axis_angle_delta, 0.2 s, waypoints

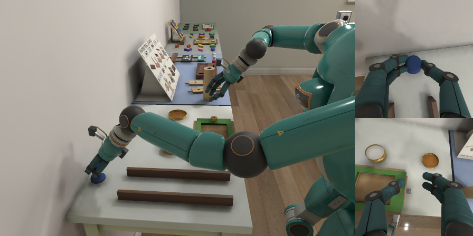R 457 -202 146, 64 5 -76, 23 -96 13, 36, tips 0 -27 145, 12 26 146, -12 26 147. L 766 192 55, 61 -4 -79, -7 -100 -1, 21, tips 0 20 145, 12 -19 146, -12 -18 146. Base. Camera 382 754 563, 19 -86 -48, -98 -20 -3

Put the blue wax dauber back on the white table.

right position: 0.0 0.0 0.0; gripper: 3.7; thumb: 0.0 0.0 0.0; index: 0.0 0.0 0.0; middle: 0.0 0.1 0.0
left position: 0.0 0.0 -0.2; rotation: 0.10 0.97 0.23 0.2; gripper: 2.4; thumb: 0.0 0.2 0.0; index: 0.0 -0.2 0.0; middle: 0.0 -0.3 0.0
